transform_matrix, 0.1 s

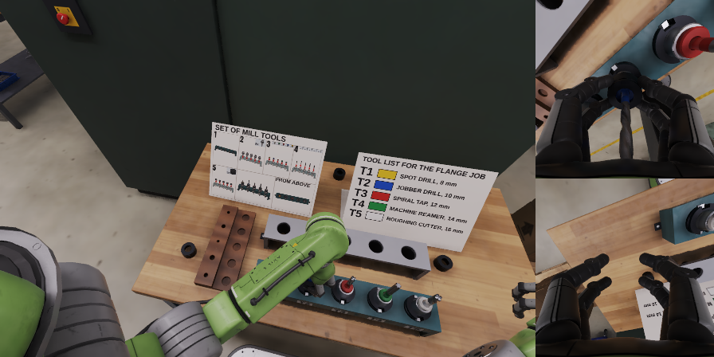R 354 -544 241, 0 1 -100, 28 96 0, 40, tips 19 -28 147, 18 28 147, -18 28 146, -18 -28 146. L 352 -50 158, -1 0 -100, -65 -76 1, 31, tips 19 24 146, 18 -23 145, -18 -24 146, -18 23 146. Base. Camera 106 14 884, 60 13 -79, 21 -98 0
right matrix: -0.959 0.285 -0.002 0.354 0.285 0.959 0.005 -0.544 0.003 0.005 -1.000 0.241; gripper: 0.040; thumb: 0.019 -0.028 0.147; index: 0.018 0.028 0.147; middle: -0.018 0.028 0.146; ring: -0.018 -0.028 0.146
left matrix: 0.756 -0.654 -0.006 0.352 -0.654 -0.756 -0.003 -0.050 -0.002 0.006 -1.000 0.158; gripper: 0.031; thumb: 0.019 0.024 0.146; index: 0.018 -0.023 0.145; middle: -0.018 -0.024 0.146; ring: -0.018 0.023 0.146
base: 0.000 0.000 0.000

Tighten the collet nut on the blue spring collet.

right matrix: -0.959 0.285 -0.002 0.354 0.285 0.959 0.005 -0.544 0.003 0.004 -1.000 0.241; thumb: 0.019 -0.029 0.146; middle: -0.018 0.029 0.146
left matrix: 0.401 -0.916 -0.008 0.352 -0.916 -0.401 0.001 -0.050 -0.004 0.007 -1.000 0.159; gripper: 0.015; thumb: 0.019 0.011 0.142; index: 0.018 -0.006 0.139; middle: -0.018 -0.006 0.140; ring: -0.018 0.005 0.140
